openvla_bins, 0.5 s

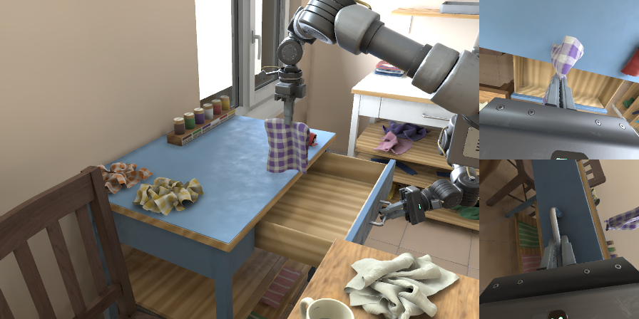R 454 173 1310, -95 31 -4, -29 -92 -26, 11. L 148 -120 1265, 1 91 43, 50 -37 78, 3. Base. Camera 1385, -1 -90 -43

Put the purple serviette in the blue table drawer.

137 130 124 128 128 128 0 128 128 128 128 128 128 0 128 128 128
